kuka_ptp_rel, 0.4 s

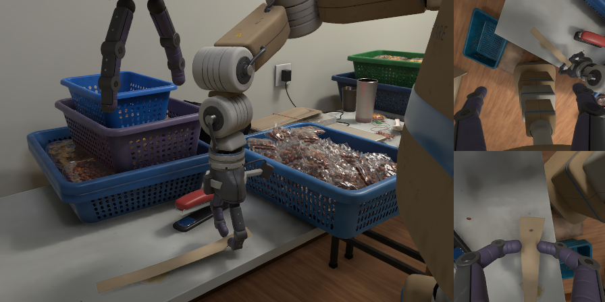R joints 87 9 -115 84 -63 -3 32, 383 -133 22, 0 0 -100, -70 72 0, 20, tips 0 -19 130, 0 18 131. L joints 137 -9 -122 75 -64 53 -97, 406 50 336, 0 0 -100, 0 -100 0, 126, tips 0 75 146, 0 -74 147. Torso joints 464. Camera 133 472 433, 36 -87 -34, -93 -38 -1

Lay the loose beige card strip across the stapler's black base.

R: PTP_REL {A1 -0.45, A2 1.14, A3 1.94, A4 -0.38, A5 -1.63, A6 -0.31, A7 7.07}
R: GRIP(17.2)
